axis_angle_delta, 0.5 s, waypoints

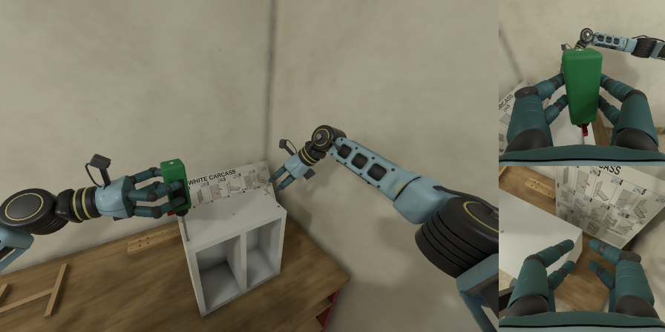R 690 -105 348, 35 51 -79, 83 -56 0, 20, tips 18 -18 131, 19 18 131, -19 18 131, -19 -19 131. L 485 154 460, 38 -92 -2, -92 -38 -2, 35, tips 19 24 130, 19 -27 131, -19 -26 131, -19 25 131. Base. Head -1 27. Camera 141 -2 681, 89 -1 -45, -1 -100 0

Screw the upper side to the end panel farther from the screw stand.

right position: 0.2 0.1 -0.1; rotation: 0.25 0.97 0.01 0.1; gripper: 1.9; thumb: 0.0 0.0 0.1; index: 0.0 0.0 0.0; middle: 0.0 0.0 0.0; ring: 0.0 0.0 0.0
left position: -0.2 -0.1 3.6; rotation: 0.34 0.16 -0.93 1.4; gripper: 2.0; thumb: 0.0 -4.0 -2.5; index: -0.1 5.7 -4.8; middle: -0.1 5.6 -4.8; ring: -0.1 -5.5 -4.6
base: 0.0 0.0 0.0
